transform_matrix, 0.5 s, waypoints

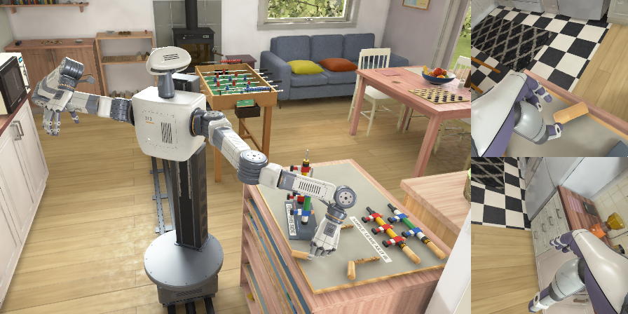R 360 -269 356, 0 0 -100, 100 0 0, 96, tips 15 -12 123, 21 106 124, 4 106 125, -13 107 122, -28 104 102. L 384 712 66, -16 -30 -94, -99 1 17, 25, tips 15 -18 124, 15 -74 125, 6 -43 74, -10 -40 66, -21 -39 59. Base. Camera 1313 746 932, -82 -28 -49, -33 94 2
right matrix: 0.000 1.000 0.000 0.360 1.000 0.000 0.000 -0.269 0.000 0.000 -1.000 0.356; gripper: 0.096; thumb: 0.015 -0.012 0.123; index: 0.021 0.106 0.124; middle: 0.004 0.106 0.125; ring: -0.013 0.107 0.122; little: -0.028 0.104 0.102
left matrix: 0.036 -0.986 -0.162 0.384 -0.955 0.013 -0.295 0.712 0.293 0.165 -0.942 0.066; gripper: 0.025; thumb: 0.015 -0.018 0.124; index: 0.015 -0.074 0.125; middle: 0.006 -0.043 0.074; ring: -0.010 -0.040 0.066; little: -0.021 -0.039 0.059
base: 0.000 0.000 0.000

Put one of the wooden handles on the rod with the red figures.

right matrix: 0.000 1.000 0.000 0.360 1.000 0.000 0.001 -0.270 0.001 0.000 -1.000 0.355
left matrix: 0.027 -0.986 -0.167 0.381 -0.956 0.023 -0.293 0.707 0.293 0.167 -0.941 0.058; gripper: 0.026; index: 0.015 -0.075 0.125
